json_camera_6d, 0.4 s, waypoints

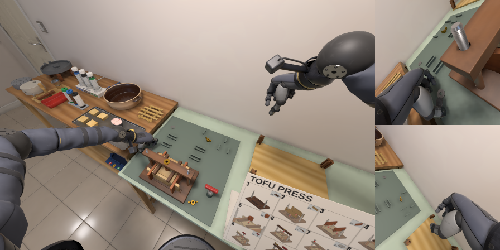R 266 -59 458, 0 69 72, 10 -72 69, 17, tips 15 24 124, 15 69 125, 6 43 74, -10 40 66, -22 39 60. L -212 133 797, 1 69 73, -78 46 -43, 21, tips 17 -22 106, 17 -72 107, 6 -43 75, -10 -40 66, -22 -39 60. Base. Camera 1513, 0 -69 -72
{"right": {"position": [0.266, -0.059, 0.458], "rotation": [-0.995, -0.074, 0.071, 0.102, -0.719, 0.687], "gripper": 0.017, "thumb": [0.015, 0.024, 0.124], "index": [0.015, 0.069, 0.125], "middle": [0.006, 0.043, 0.074], "ring": [-0.010, 0.040, 0.066], "little": [-0.022, 0.039, 0.060]}, "left": {"position": [-0.212, 0.133, 0.797], "rotation": [0.630, 0.561, -0.537, -0.776, 0.463, -0.428], "gripper": 0.021, "thumb": [0.017, -0.022, 0.106], "index": [0.017, -0.072, 0.107], "middle": [0.006, -0.043, 0.075], "ring": [-0.010, -0.040, 0.066], "little": [-0.022, -0.039, 0.060]}, "base": [0.000, 0.000, 0.000]}

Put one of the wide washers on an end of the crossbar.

{"right": {"position": [0.266, -0.059, 0.458], "rotation": [-0.995, -0.074, 0.070, 0.102, -0.719, 0.687], "gripper": 0.016, "thumb": [0.015, 0.025, 0.124], "index": [0.016, 0.069, 0.125], "middle": [0.007, 0.043, 0.075], "ring": [-0.010, 0.040, 0.066], "little": [-0.021, 0.039, 0.060]}, "left": {"position": [-0.213, 0.146, 0.813], "rotation": [0.631, 0.562, -0.535, -0.775, 0.465, -0.427], "gripper": 0.020, "thumb": [0.017, -0.022, 0.106], "index": [0.016, -0.072, 0.107], "middle": [0.006, -0.043, 0.075], "ring": [-0.010, -0.040, 0.066], "little": [-0.021, -0.039, 0.060]}, "base": [0.000, 0.000, 0.000]}
